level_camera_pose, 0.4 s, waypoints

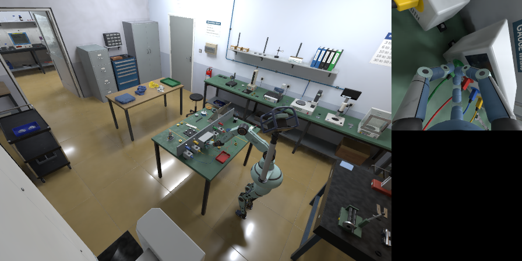R 212 1492 1642, -57 65 50, 32 -38 87, 4, tips 0 -14 145, 2 1 141, -11 7 145. Base. Camera 1551, 3 61 79, 100 -5 0
R553873660443565550532462587004t500500500i500500500m500500500 B500500500

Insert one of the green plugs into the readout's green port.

R551874662443566549531462587000t500512493i496498498m514487489
